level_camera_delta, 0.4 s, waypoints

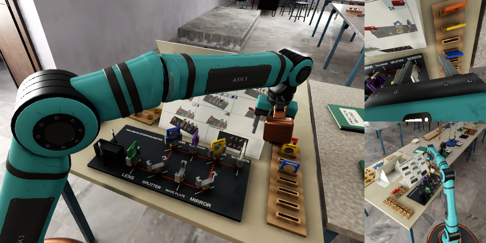R 292 445 537, 0 100 0, 93 0 -36, 68. Base. Camera 580, 2 61 79, 100 -3 0

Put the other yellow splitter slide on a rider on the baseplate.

R601523512500500499500
